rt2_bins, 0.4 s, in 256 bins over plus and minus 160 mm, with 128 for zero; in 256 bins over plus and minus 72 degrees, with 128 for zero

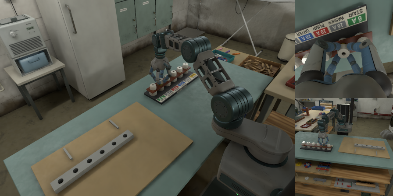R 714 -121 87, 0 0 -100, 89 45 0, 33, tips 0 -26 157, 25 0 157, 0 26 157, -27 0 157. Base. Camera 51 634 771, 56 -53 -64, -72 -69 -4

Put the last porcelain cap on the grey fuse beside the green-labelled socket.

0 129 127 128 128 128 43 226 128 128 128 128 128 128 128 128 128 128 128 128 128 128 128
